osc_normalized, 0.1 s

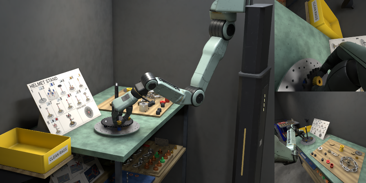R 416 547 66, 35 -22 -91, 59 80 3, 8, tips 19 37 148, 21 75 150, 9 52 80, -13 49 71. Camera -607 2163 763, 48 -84 -27, -87 -49 0

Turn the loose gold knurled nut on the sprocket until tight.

[0.001, 0.004, 0.000, 0.002, 0.000, -0.226, 1.00, -0.006, -0.013, 0.007, -0.009, 0.012, 0.007, 0.000, 0.007, -0.003, 0.000, 0.004, -0.007]
